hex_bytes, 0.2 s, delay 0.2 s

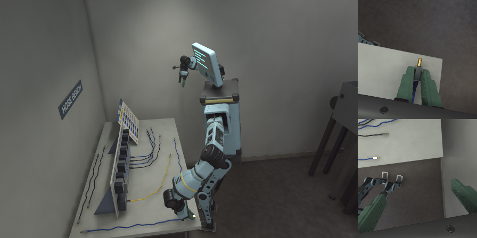R 28 657 1831, -15 99 -4, -24 0 97, 110. L 81 1057 783, 57 82 11, 13 5 -99, 14. Base. Camera 1085, 0 49 87, 100 -1 0

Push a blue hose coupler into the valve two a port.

8008008008008008000009537C15DF87E86FA67FFF800800800
